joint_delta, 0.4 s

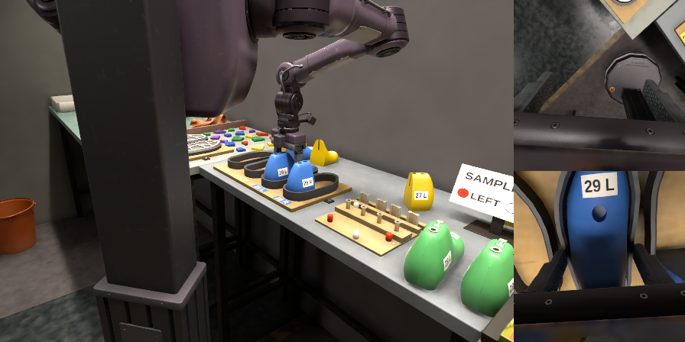R joints 82 36 -108 97 -68 -9 10, 451 -155 54, 0 0 -100, -65 -76 0, 81. L joints 143 51 -142 98 -80 29 124, 482 358 329, 0 0 -100, 0 -100 0, 110. Torso joints 870. Base. Camera -569 -302 430, 91 22 -35, 23 -97 0

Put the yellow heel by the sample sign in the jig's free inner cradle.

R509506506512487505509500 B500500500
